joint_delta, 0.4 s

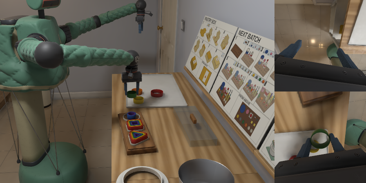R joints 107 55 -113 116 -85 77 -49, 691 -262 103, 0 0 -100, -95 -32 0, 56. L joints 99 82 -78 106 -83 109 -155, 630 608 315, 0 0 -100, 0 -100 0, 110. Torso joints 604. Base. Camera 930 -1704 704, -13 92 -38, 99 14 0

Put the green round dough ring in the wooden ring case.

R510575486461495517390491 L500500500499500500499500 B500500500
